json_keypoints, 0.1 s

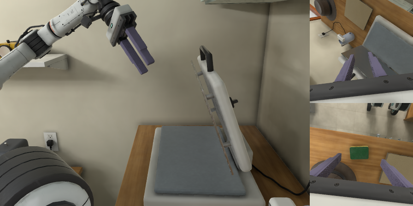R 515 -241 161, 0 0 -100, 0 100 0, 128. L 536 357 403, 54 -37 -76, -41 67 -62, 44. Camera 606 -379 535, -6 95 -32, 100 6 -2
{"right": {"points": [515.5, -241.4, 280.9, 515.4, -315.4, 160.9, 515.5, -167.4, 160.9]}, "left": {"points": [470.7, 401.4, 493.6, 522.5, 378.8, 383.0, 549.0, 336.0, 422.8]}}

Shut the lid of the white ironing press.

{"right": {"points": [515.5, -241.3, 281.3, 515.5, -315.3, 161.3, 515.6, -167.3, 161.2]}, "left": {"points": [489.6, 437.0, 487.0, 560.7, 408.3, 389.2, 587.7, 377.9, 438.9]}}
